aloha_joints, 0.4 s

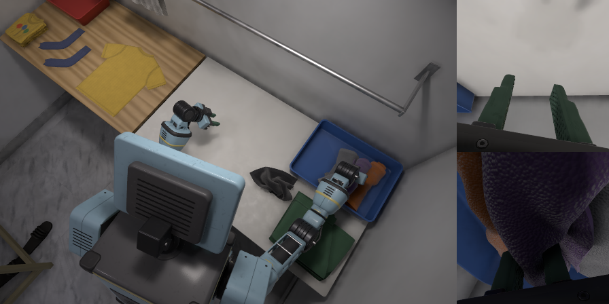R joints 67 25 -1 52 -4 -74 -4, 647 -574 65, 31 -46 -83, 22 89 -40, 19. L joints 63 3 -9 88 29 -97 -25, 634 131 168, 41 -40 -82, 69 72 0, 40. Torso joints 448. Base. Camera 150 -195 1267, 30 17 -94, 39 -92 -5
[1.100, 0.047, -0.165, 1.528, 0.498, -1.690, -0.435, 0.36, 1.175, 0.438, -0.020, 0.909, -0.069, -1.299, -0.076, 0.17, 0.448, 0.000, 0.000, 0.000]

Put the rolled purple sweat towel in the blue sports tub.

[1.100, 0.047, -0.165, 1.528, 0.498, -1.690, -0.436, 0.36, 1.168, 0.428, -0.025, 0.906, -0.078, -1.290, -0.062, 0.14, 0.448, 0.000, 0.000, 0.000]
